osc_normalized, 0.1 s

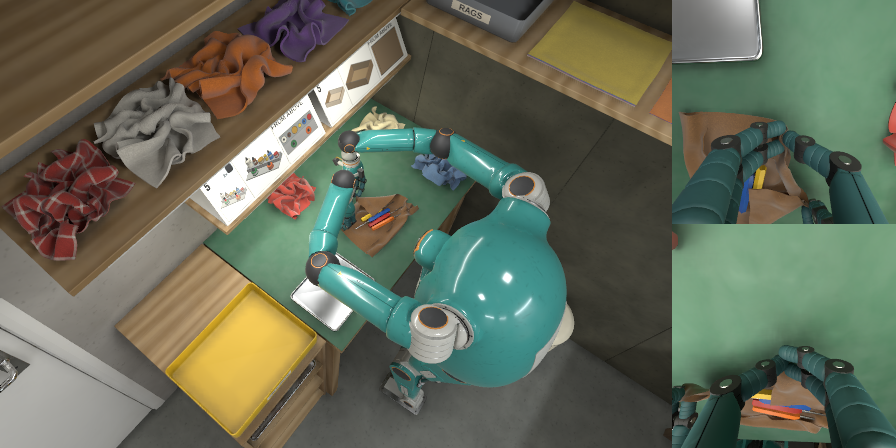R 523 -164 37, -21 6 -98, -1 -100 -6, 0, tips 0 -4 143, 12 3 144, -12 8 146. L 481 -32 53, 0 0 -100, 100 -9 0, 0, tips 0 7 143, 12 -6 145, -12 -6 145. Base. Camera 11 637 1422, 30 -41 -86, -79 -61 1

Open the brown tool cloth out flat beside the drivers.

[0.000, 0.000, 0.000, 0.000, 0.000, 0.000, 1.00, 0.000, 0.000, 0.000, 0.000, 0.000, 0.000, 0.000, 0.000, 0.000, 0.000, 0.000, 0.000, 0.000, 0.000, 0.000, 1.00, 0.000, 0.000, 0.000, 0.000, 0.000, 0.000, 0.000, 0.000, 0.000, 0.000, 0.000, 0.000]
